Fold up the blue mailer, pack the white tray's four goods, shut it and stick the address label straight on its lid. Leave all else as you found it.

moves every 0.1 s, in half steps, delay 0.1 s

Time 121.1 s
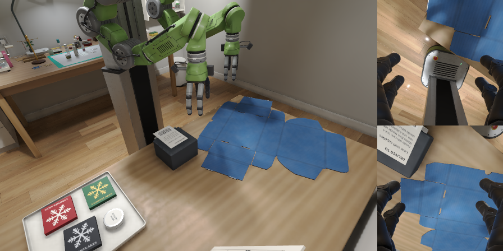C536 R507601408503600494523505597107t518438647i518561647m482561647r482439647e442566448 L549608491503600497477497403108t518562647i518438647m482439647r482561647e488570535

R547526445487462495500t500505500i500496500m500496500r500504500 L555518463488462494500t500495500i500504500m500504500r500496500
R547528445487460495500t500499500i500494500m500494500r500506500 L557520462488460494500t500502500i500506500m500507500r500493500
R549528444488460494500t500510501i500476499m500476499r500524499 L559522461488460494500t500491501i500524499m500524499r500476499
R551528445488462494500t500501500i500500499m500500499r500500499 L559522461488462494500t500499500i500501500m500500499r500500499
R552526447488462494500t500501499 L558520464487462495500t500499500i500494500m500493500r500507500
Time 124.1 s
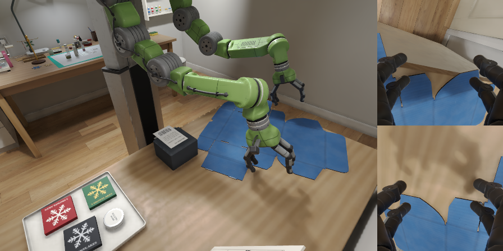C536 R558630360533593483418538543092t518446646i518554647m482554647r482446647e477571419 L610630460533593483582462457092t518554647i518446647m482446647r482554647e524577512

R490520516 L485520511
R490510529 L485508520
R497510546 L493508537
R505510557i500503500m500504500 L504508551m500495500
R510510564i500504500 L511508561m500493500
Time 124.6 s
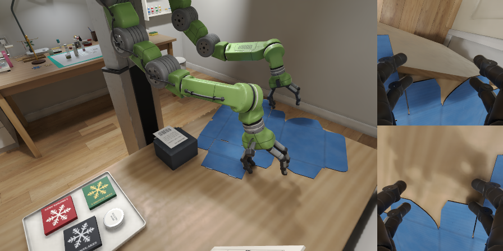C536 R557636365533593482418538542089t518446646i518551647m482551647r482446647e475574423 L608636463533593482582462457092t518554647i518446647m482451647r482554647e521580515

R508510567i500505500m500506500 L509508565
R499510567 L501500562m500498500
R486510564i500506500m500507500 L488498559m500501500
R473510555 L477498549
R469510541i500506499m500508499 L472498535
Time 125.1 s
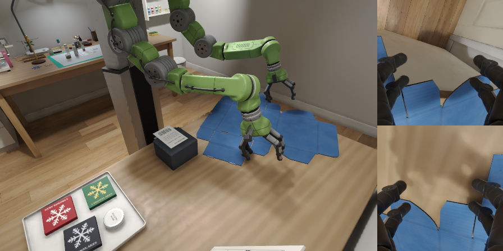C536 R558636380533593482417538542090t518446646i518552647m482551647r482446647e471577431 L608638479533593482582462457092t518554647i518446647m482445647r482554647e517583522

R476510525i500507499m500509499 L483498519
hold
Rm500509499 L500500500
Ri500507500m500509499
R495506504i500506500 L497494499
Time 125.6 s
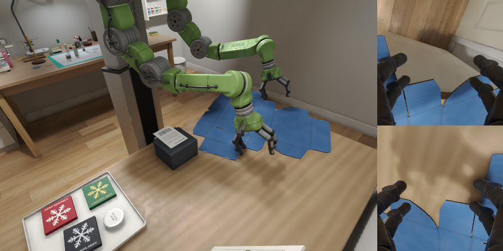C536 R555635386533593482418538542092t518446646i518554646m482553647r482446647e466579434 L605637484534593483582462457092t518554647i518446647m482446647r482554647e513584525

R501482506 L496466497
R505458511500500500500m500508499 L488442494
R508456531503500507500i500500499m500501500 L461448492502500504500
R508480558510500515500i500496500m500495501 L429476490503500507500
R513500578512500521500m500494501 L408496488504500509500
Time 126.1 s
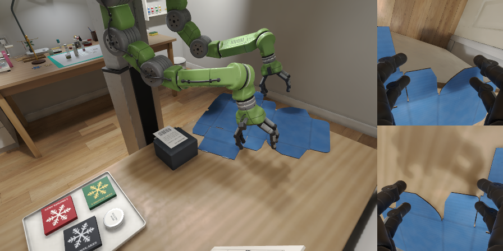C536 R556630389531594484417535543097t518446646i518559646m482561646r482446647e468577434 L602629482533593483582463457092t518554647i518446647m482446647r482554647e511584525

R514510586511500523500i500497501 L401506487504500509500
R513516589512498525500 L400508485504500509500
R513514589514498524500i500499500 L400508485504500509500
R514510591514500524500m500499500 L398508486504500509500
R512508585513500523500 L398510486504500509500
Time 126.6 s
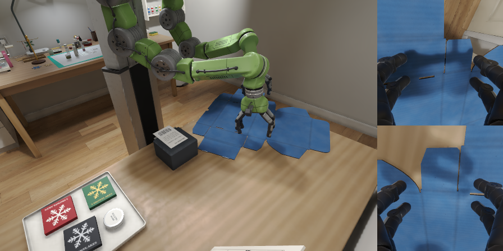C536 R558632408513599493412515545093t518446646i518555647m482555647r482446647e478573437 L579629479527595486585469456092t518554647i518446647m482446647r482554647e497586529

R506504555507498514500 L398508486505500511500
L398506486505500511500
L396506485502498510500
L396508485502498510500
L398508486504500509500
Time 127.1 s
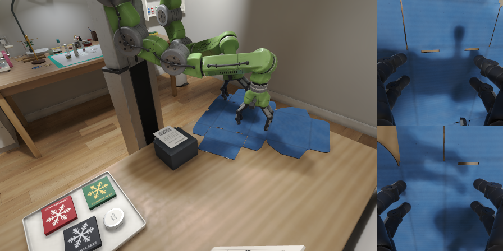C536 R560634423500600499411500545092t518446646i518554647m482555647r482446647e485569439 L550631476520598490587478456092t518554647i518446647m482446647r482554647e486587536

L405506487504500509500
L439504493
L474502497
hold
hold
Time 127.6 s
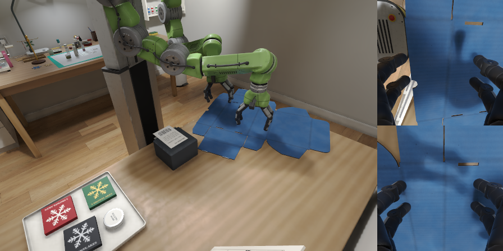C536 R560634423500600499410500545092t518446646i518554647m482555647r482446647e485569439 L532632473515599493588483456092t518554647i518446647m482446647r482554647e482586541

R498498501
L498500501
hold
R496498502 L496500502
hold
hold
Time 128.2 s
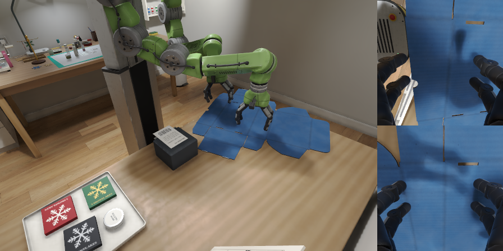C536 R560634423500600500410500545092t518446646i518554647m482555647r482446647e485569439 L532633473514599493588484456092t518554647i518446647m482446647r482554647e483586541

hold
Lt500502500i500499500m500499500r500501500
Lt500507501i500494501m500494501r500506501
Lt500513501i500487501m500487501r500513501
Lt500516500i500483500m500483500r500516500
Lt500510500i500487499m500487499r500513499
Lt500508499m500493499
Lt500503499
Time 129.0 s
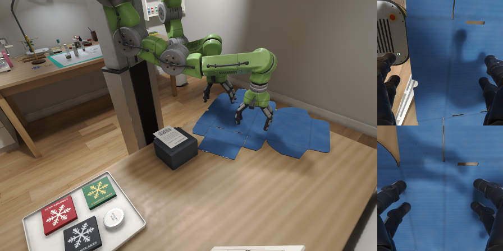C536 R560634423500600500410500545092t518446646i518554647m482555647r482446647e485569439 L532633473514599493588484456126t518571647i518428647m482428647r482571647e482586541

hold
hold
Rt500499500i500501500m500501500r500499500
Rt500494501i500506501m500505501r500494501
Rt500487501i500513501m500513501r500487501
Rt500484500i500516500m500516500r500483500
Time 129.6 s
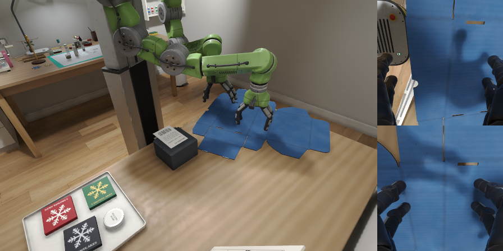C536 R560634423500600500410500545096t518444647i518556647m482556647r482444647e485569439 L532633473514599493588484456126t518574646i518426647m482426647r482574646e482586541

Rt500490500i500513499m500513499r500487499
Rt500492499
Rt500497500
hold
hold
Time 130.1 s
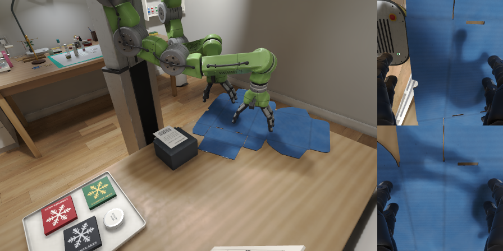C536 R560634423500600500410500545126t518427647i518574646m482574647r482426647e485569439 L532633473514599493588484456126t518574646i518426647m482426647r482574646e482586541

R496524502500502500500 L498508501t500494500i500505500m500505500r500495500
R497546504 L498518501
R497548504 L499522503500502500500t500495500m500504500r500495500
R499532503 L499522503t500497500i500504500m500504500r500496500
R495522503 L501522502t500497500i500504500m500504500r500496500
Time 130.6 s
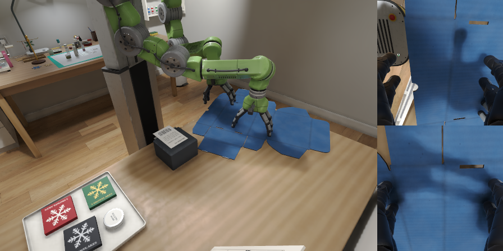C536 R560640423500600500411500545126t518426647i518574646m482575646r482426647e485571439 L532636473514599493588484455121t518568646i518431647m482431647r482569647e482587542

Rt500499499r500499500 L501522502i500504500m500504500r500497500
Ri500498501m500498501 L504522500t500498501i500505501m500505501r500494501
L506520499t500487503i500520503m500520503r500479503
L516512492t500500501i500501500m500501500r500498500
Ri500497502m500497502 L523502489t500492501i500513501m500513501r500488501
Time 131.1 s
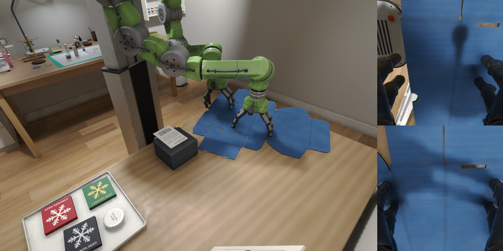C536 R560640423501600499411501545126t519426646i518575646m482576646r482426647e485571439 L532641474514599493588484455104t518561648i518441648m482441648r482558648e482588542

L525482488t500506497i500490497m500490497r500512497
Rm500497502r500499500 L525462488t500504498i500493498m500493498r500510498
R492522502500500500500m500497501 L528444484i500493498m500494498
Ri500497501m500496501 L529436482499500498500t500502500
Rt499500501r500501500 L536434478497500493500i500503501m500504501
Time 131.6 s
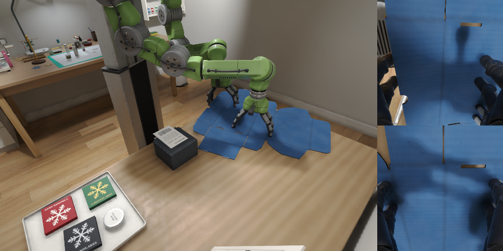C536 R561640423500600500411500546126t519425646i518575647m482575647r482425646e486571439 L537636472514599493588484455117t518563647i518431645m482430645r482563647e485587538

L542442476494500487500i500505501m500506502
Rt499501501i500496501 L551454472492500484500i500507502m500508502
L558466468491498482500i500508502m500509503
L562482466491498482500i500510502m500511503
Rr500502501 L564500467489500481500i500510502m500511503
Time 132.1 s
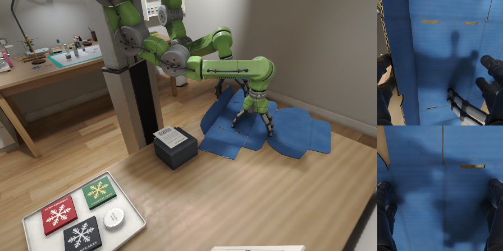C536 R560640423500600500411500546126t518425647i518574646m482574646r482425646e486571439 L547624466523597488586474455119t518564647i518430645m482429644r482564647e489586532

Rt500502500i500496502m500496502 L561520469489500481500i500509503m500511503
Rr500503501 L550534474491500482500i500508502
L531526485m500508502
Rt500502501 L510510498498500496500i500507502
L485498516504500509500m500511503
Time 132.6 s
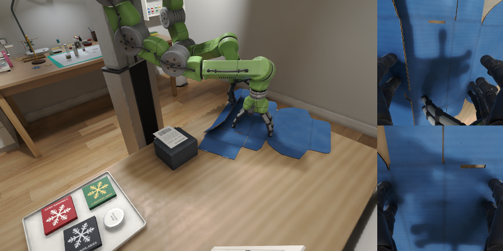C536 R561640423500600500411500546126t518425646i518575646m482575646r482425646e486571439 L561626459536592482581460458115t518564647i518433645m482432645r482564647e492587528

Ri500496502 L463490538512500521500i500510503m500512503
Rt500503501r500504502 L457500563516500528500
Rm500495502 L466518582516500530500i500503501m500504501
L485532595516500528500i500498500m500501500
Ri500494502m500494502 L504538598514500524500i500494499m500499500
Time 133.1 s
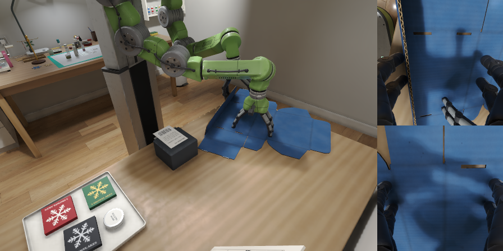C536 R561640423500600500411500546126t519426646i518575646m482575646r482426646e486571439 L553627471517598491587480455105t518564647i518443648m482443648r482564647e491586530

L523538591511500519500i500494498m500495499
L535532579509500514500m500493499
Rm500494502 L545526558507500510500
Rt499503502 L551520538505500506500m500497499
Ri500493503 L556510511502500504500
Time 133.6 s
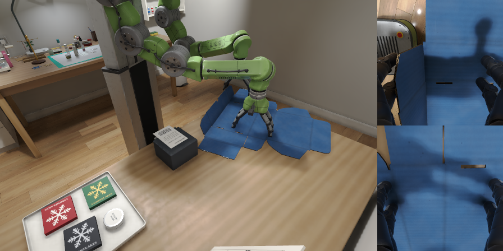C536 R561640423500600500411500546126t519426646i518575646m482575646r482425646e486571439 L559636493501600499589498454111t518564647i518437647m482437647r482564647e493585532

Rm500493503 L559500485498500501500
L554494465498500501500
Rr500504502 L547490454496500502500
R492522502t500503501 L528490442495500503500
L510490438
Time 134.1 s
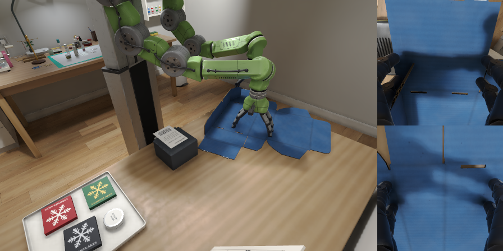C536 R561640423500600500411501546126t518426647i518575646m482575646r482426647e486571439 L573636489498600498589501454112t518564647i518436646m482435646r482564647e507583525

Rt500503501 L489492439496498500500
Ri500492503m500492503r500504501 L469494444494498501500
L454498453495500503500
L443504467495500503500m500502500
Rt500503500 L439512478495500503500
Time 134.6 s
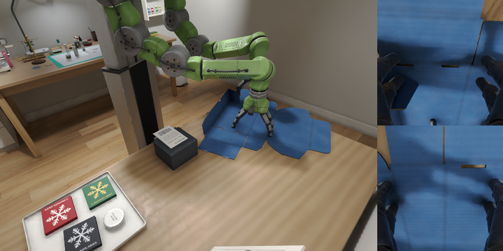C536 R561640423501600500411501546126t518426647i518575646m482575646r482426647e485571439 L569634474497600494589500454112t518564647i518436646m482436647r482564647e508582521

Ri500491503 L441520488495500503500
Rm500491503 L464516495m500499500
L486506498m500498500
L497502499
Lm500495499
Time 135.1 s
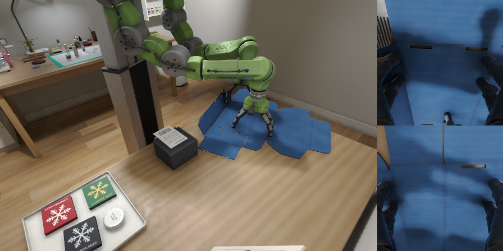C536 R561640423500600500411500546126t519426646i518575646m482574646r482425646e486571439 L558637471496599491589499454112t518564647i518436646m482440647r482564647e501585524

Rt499504502i500491503r500505502
Rm500491503 Lm500494499
Lm500494499
L501500502500498500500t500498500i500502500m500498499r500498500
Ri500490503 L526480508502492499500t500492500i500508500m500506500r500493500
